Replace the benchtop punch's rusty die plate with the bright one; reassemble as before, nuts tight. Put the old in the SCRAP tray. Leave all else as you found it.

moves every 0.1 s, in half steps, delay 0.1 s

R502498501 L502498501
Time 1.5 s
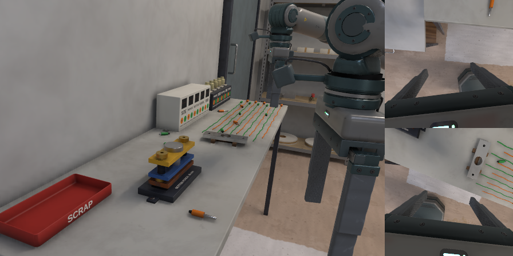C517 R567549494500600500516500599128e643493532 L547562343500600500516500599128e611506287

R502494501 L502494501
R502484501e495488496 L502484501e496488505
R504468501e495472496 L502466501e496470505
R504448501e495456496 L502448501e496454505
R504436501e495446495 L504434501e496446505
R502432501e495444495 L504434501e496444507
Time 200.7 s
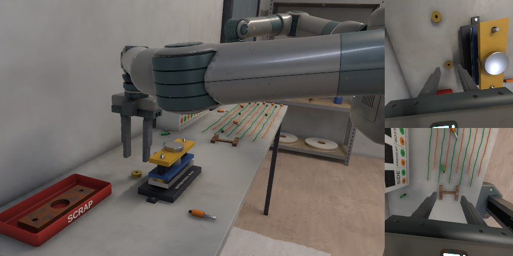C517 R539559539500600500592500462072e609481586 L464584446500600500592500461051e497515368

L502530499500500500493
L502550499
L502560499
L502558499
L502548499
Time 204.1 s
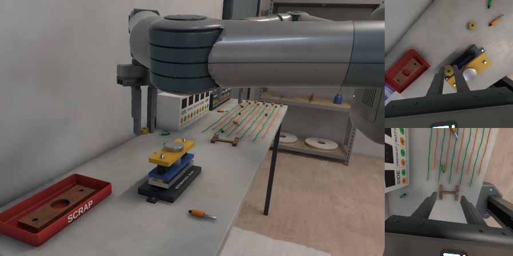C517 R539559539500600500592500462072e609481586 L470563439500600500577500564027e496506360

L529498469500370500500
L527498468500370500500
L527498468500370500500
L527498468500370500500
L529498469500370500500e505510472
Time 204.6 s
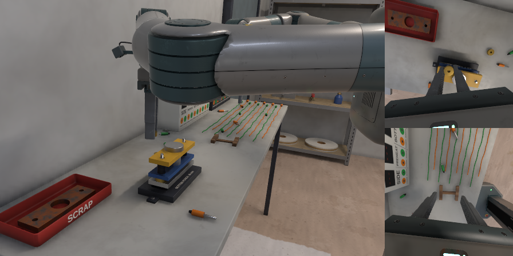C517 R539559539500600500592500462072e609482586 L476563433500600500494500600027e497508353

L529498469500370500500e506508471
L527498468500372500500e507506469
L527504470502376501500e507508469
L524508471502384501500e507516475
L520522479500412500500e506520477
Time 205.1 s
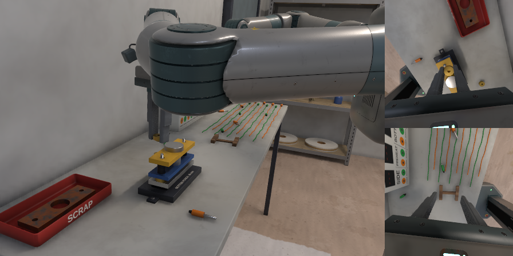C517 R539559539500600500592500462072e609481586 L481563427500600500417500556027e498509346

L514532485501442498500
L506530491501470498500
L504516495
hold
hold
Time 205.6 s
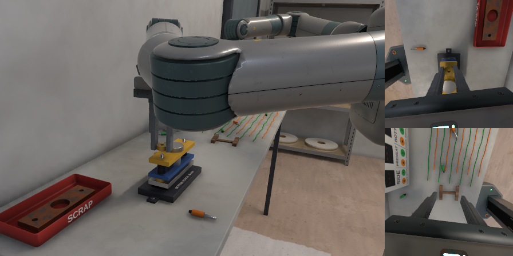C517 R539559539500600500592500462072e609482586 L483568425500600500403500525027e500513342

hold
hold
L502506499
L502514499
L502520499
L502520499
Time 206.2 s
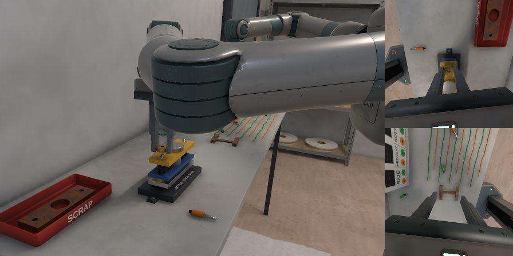C517 R539559539500600500592500462072e609482586 L483570425501600500403501525027e500514342

hold
hold
L502500499
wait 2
L502500499500518500500
L502500499500542500500
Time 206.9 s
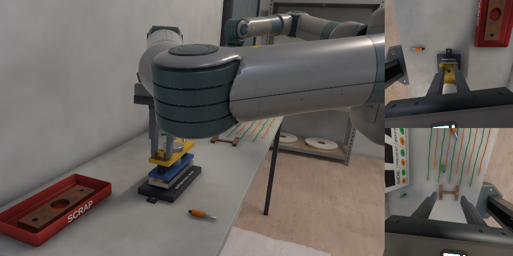C517 R539559539500600500592500462072e609482586 L483572425500600500403500525027e500515342

L502500499500582500500
L502500499500616500500
L502500499500638500500e499490502
L502500499500648500500
L502500499500650500500
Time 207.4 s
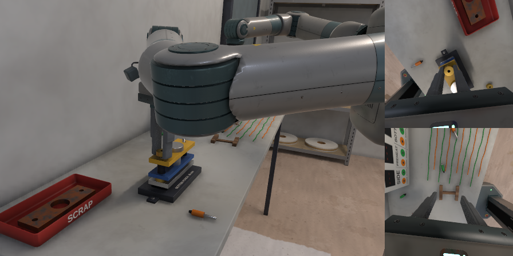C517 R539559539500600500592500462072e609482586 L483572425500600500432500574027e500514342

L504500499500650500500
L504500499500650500500e498488501
L504500499500650500500
L504500499500650500500
L502500499500650500500
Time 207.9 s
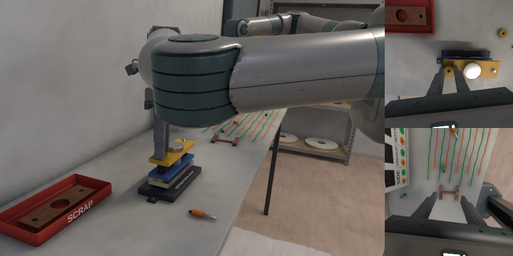C517 R539559539500600500592500462072e609481586 L483572425500600500532500595027e500512342

L503500497500650500500
L503500497500650500500e499492504
L503500497500650500500
L503500497500650500500
L503500497500650500500
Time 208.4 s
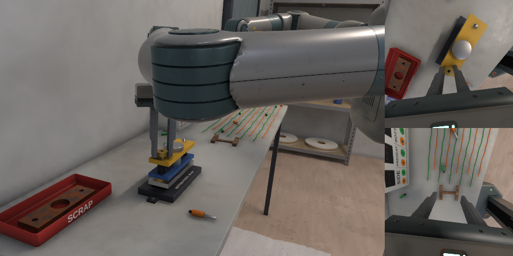C517 R539559539500600500592500462072e609481586 L483572425500600500599500517027e499510342

L503500497500650500500e498488501
L503500497500650500500
L503500497500650500500
L501500498500650500500
L501500498500650500500
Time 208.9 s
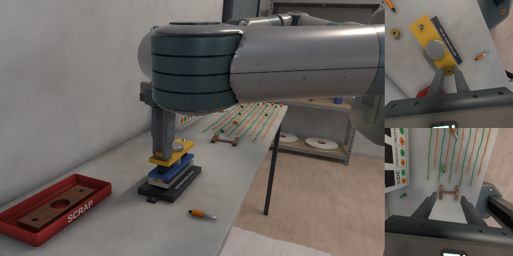C517 R539559539500600500592500462072e609482586 L483572425500600500562500421027e499508341

L501500498500648500500e499492502
L501500498500648500500
L501500498500650500500
L501500498500650500500
L501500498500646500500
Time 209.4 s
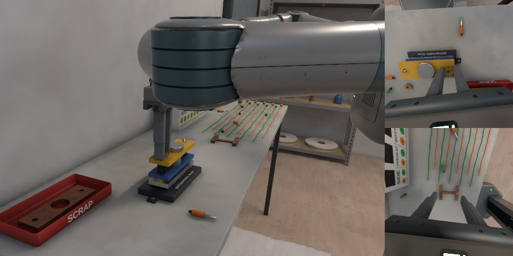C517 R539559539500600500592500462072e609481586 L483572425500600500461500408027e499507341

L501500498500634500500
L502500499500596500500
hold
hold
hold
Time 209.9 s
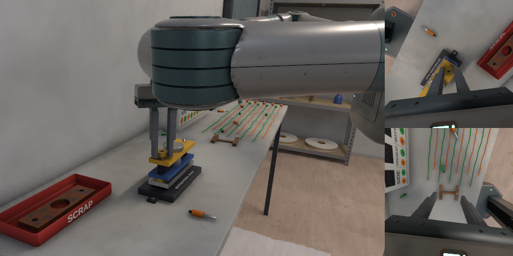C517 R539559539500600500592500462072e609481586 L483572425500600500406500466027e499507341

hold
hold
L502500499500454500514e498496506
L502500499500408500500
L502500499500370500500
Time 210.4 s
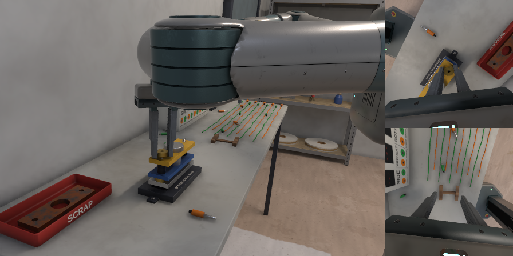C517 R539559539500600500592500462072e609481586 L483572425500600500409500458041e499507341

L501498498499356502500
L501498498499352502500
L501498498500352500500e499502502
L502498499500352500500
L501498498500350500500
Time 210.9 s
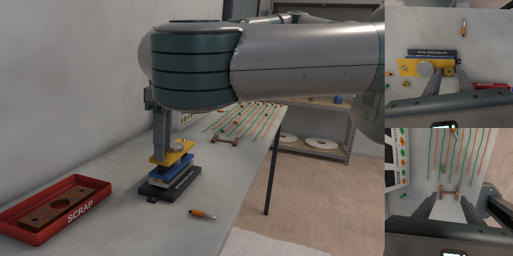C517 R539559539500600500592500462072e609481586 L483572425500600500489500401041e499508342

L502498499500350500500
L501498498500350500500
L502498499500352500500
L502500499499352502500e499504502
L502498499499352502500
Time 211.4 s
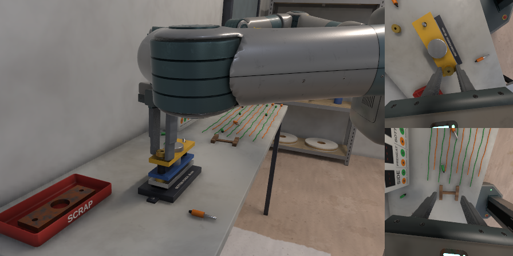C517 R539559539500600500592500462072e609482586 L483572425501600500582500442041e499509342

L501498498499350502500
L501498498500350500500
L501500496500350500500
L501498496500352500500
L503498497500352500500e501510504
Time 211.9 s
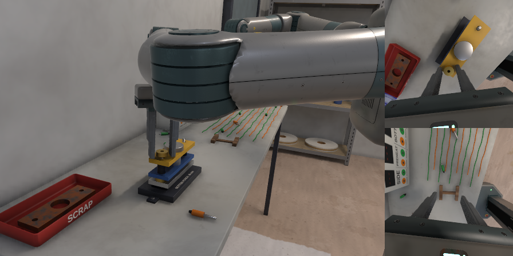C517 R539559539500600500592500462072e609482586 L483572425500600500590500544041e499511342

L502498499502352501500
L502498499502352501500
L502500499500352500500e500506500
L501500498500350500500
L501498498500350500500
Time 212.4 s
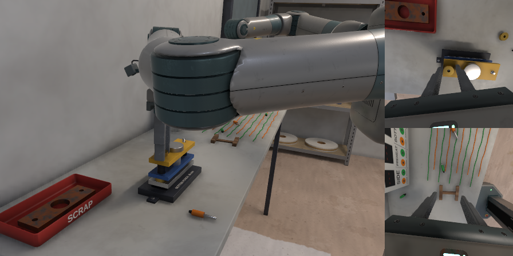C517 R539559539500600500592500462072e609481586 L483572425500600500505500600041e500513342

L501498498500350500500
L503498497500352500500
L502498499500354500500
L502498499500364500500e501510502
L502498499500438500500
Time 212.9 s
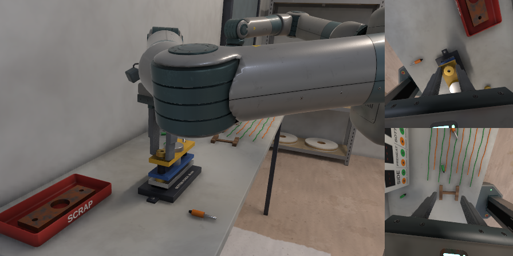C517 R539559539500600500592500462072e609482586 L483572425500600500415500553041e500515342

L501498498502528501460e499486496
L501500496502602501500e497466495
L501498496502636501500
L501498496500646500500e498474501
L501498498500648500500
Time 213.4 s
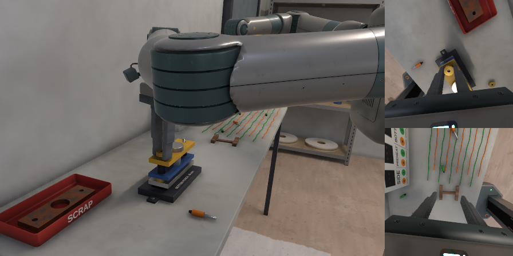C517 R539559539500600500592500462072e609481586 L483573425500600500437500578027e500512342

L501498498500648500500
L501498498500648500500e498488499
L501498498500648500500
L501498498500650500500
L501498498500650500500
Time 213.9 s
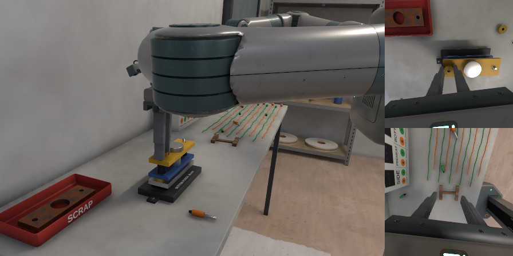C517 R539559539500600500592500462072e609482586 L483573425500600500537500593027e499509342

L501498498500650500500e499494504
L502498499500648500500
L502498499500648500500
L502498499500650500500
L502498499501650498500e499494504
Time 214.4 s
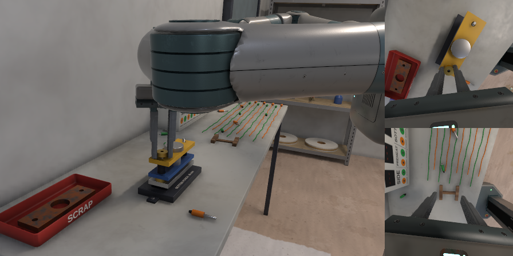C517 R539559539500600500592500462072e609481586 L483573425500600500599500512027e499508342

L502498499501650498500
L502498499500648500500
L502498499500648500500
L502498499500650500500e498494506
L502498499500650500500
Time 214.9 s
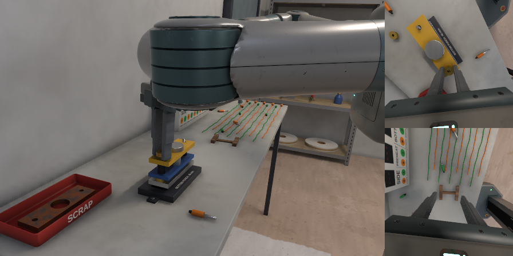C517 R539559539500600500592500462072e609481586 L483573425500600500558500419027e499507341

L504498499498650499500
L504498499498648499500
L504498499498648499500e498494506
L502498499498648499500
L503498497498648499500
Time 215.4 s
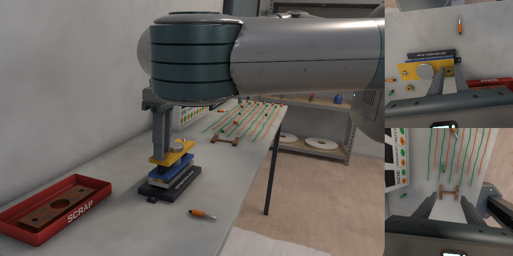C517 R539559539500600500592500462072e609481586 L483573425500600500457500410027e499506341

L503498497500644500500
L503498497500608500500
L503498497500562500500
hold
hold
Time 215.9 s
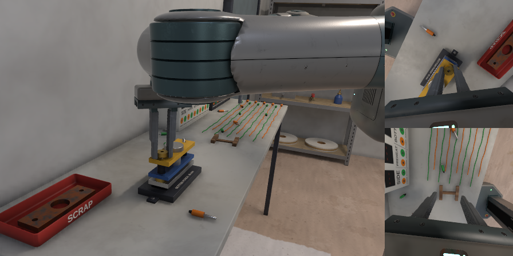C517 R539559539500600500592500462072e609481586 L483573425500600500406500467027e499505341

L503498497500502500500
hold
hold
L503498497500454500514
L503498497500408500500
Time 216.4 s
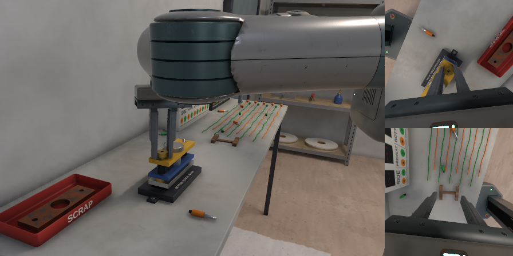C517 R539559539500600500592500462072e609481586 L483573425500600500405500468032e499505341

L501498498500370500500
L501498498500356500500e499504504
L501498498500352500500
L502498499500350500500
L502498499500350500500
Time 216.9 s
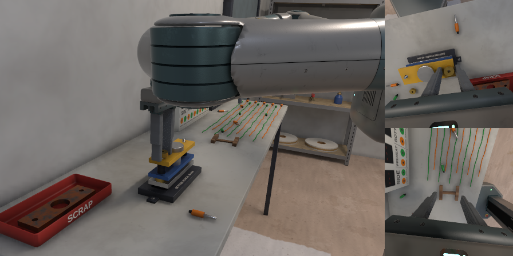C517 R539559539500600500592500462072e609481586 L483573425500600500468500405041e499506341

L502498499500352500500
L501500498500352500500e499504504
L501500498500352500500
L501498498500350500500
L503498497500350500500
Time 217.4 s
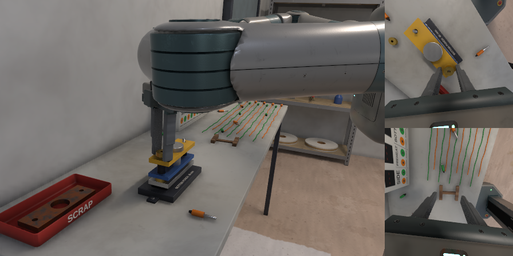C517 R539559539500600500592500462072e609481586 L483573425500600500568500426041e499508341

L503498497500352500500
L503498497500352500500
L501498498500352500500
L501498498500350500500e500510506
L501498498500350500500
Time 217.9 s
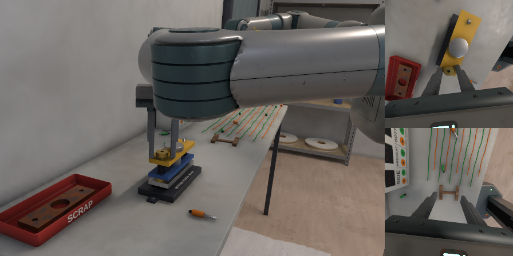C517 R539559539500600500592500462072e609481586 L483573425500600500597500524041e500510341

L502500499500350500500
L502500499500352500500e500510506
L502498499500352500500
L501498498500352500500
L502500499500352500500e500508500
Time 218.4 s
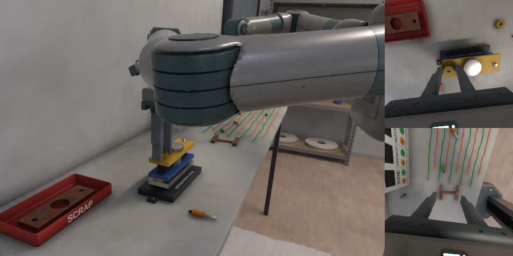C517 R539559539500600500592500462072e609480586 L483573425500600500526500597041e500512342

L503500497500352500500
L502498499502350501500
L501496496502350501500
L501498498500352500500
L501498498500364500500
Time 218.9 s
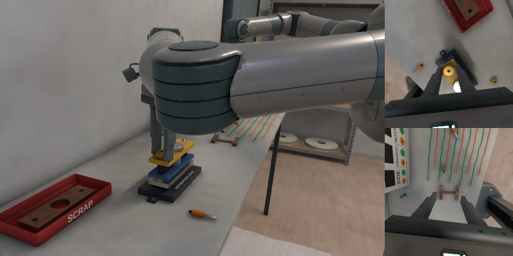C517 R539559539500600500592500462072e609481586 L483573425500600500428500569041e500514342

L502500499500438500500e500506506
L502498499500528500460e499486498
L501498496500602500500e495458495
L501498496500636500500
L501498496500646500500
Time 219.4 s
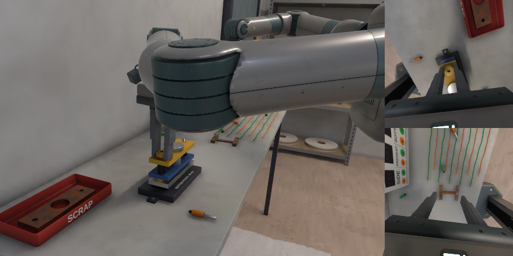C517 R539559539500600500592500462072e609481586 L483573425500600500422500563027e500513342

L501498498500648500500e499482498
L501498498500650500500
L501498498500650500500
L501498498500650500500
L501498498500648500500
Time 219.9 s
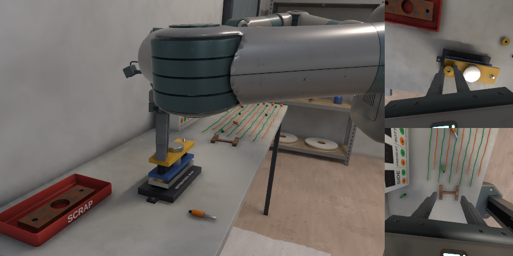C517 R539559539500600500592500462072e609481586 L483573425500600500518500598027e499509342

L501498498500648500500e499492504
L501498498500648500500
L502498499500650500500
L502498499500650500500
L502498499500650500500e498492506
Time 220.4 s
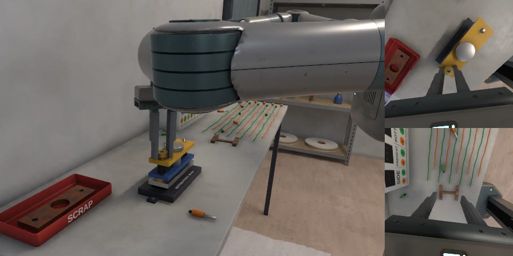C517 R539559539500600500592500462072e609480586 L483573425500600500595500532027e499508341

L502498499500648500500
L502498499500648500500
L502498499500648500500
L502498499500650500500e498494506
L502498499500650500500
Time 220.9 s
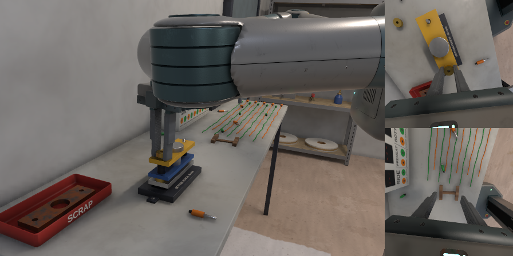C517 R539559539500600500592500462072e609480586 L483573425500600500574500433027e499506341

L502498499500650500500
L502498499500650500500
L504498499500650500500e497492503
L504498499500648500500
L502498499500648500500
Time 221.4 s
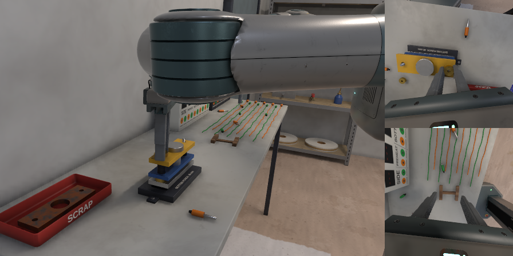C517 R539559539500600500592500462072e609480586 L483573425500600500476500403027e499505341

L502498499500648500500
L503498497500644500500e499492502
L503498497500608500500
L503498497500562500500
hold
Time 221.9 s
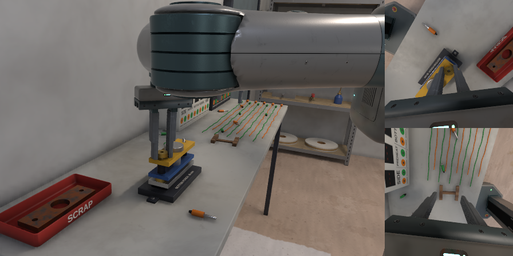C517 R539559539500600500592500462072e609481586 L483573425500600500407500463027e499503341

hold
hold
hold
L503498497500454500514
L503498497500408500500
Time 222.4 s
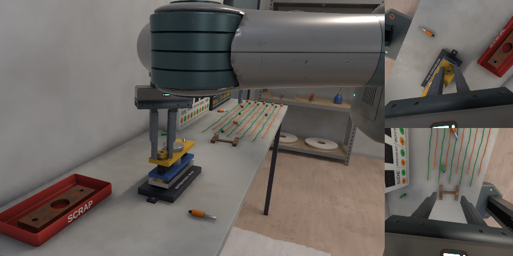C517 R539559539500600500592500462072e609481586 L483573425500600500405500468027e499503341

L503498497500368500500
L501498498500356500500
L501498498500352500500e499502504
L501498498500352500500
L502498499500352500500
